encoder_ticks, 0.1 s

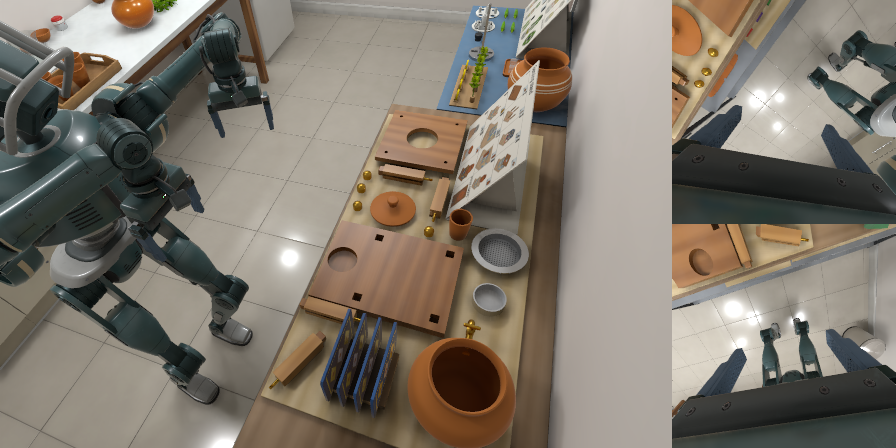R joints 127 21 -97 89 -55 98 -112, 413 -55 366, 0 0 -100, 0 -100 0, 110. L joints 129 66 -97 117 -62 109 -4, 341 288 327, -1 0 -100, -85 -53 1, 110. Torso joints 388. Base. Camera 928 -359 955, -32 55 -78, 91 40 -9
3499,2289,947,3057,1420,3162,772,110,3514,2804,949,3375,1342,3285,2001,110,388,0,0,2048

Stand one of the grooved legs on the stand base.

3498,2288,947,3056,1419,3162,772,110,3513,2804,949,3374,1342,3284,2000,110,388,1,1,2047
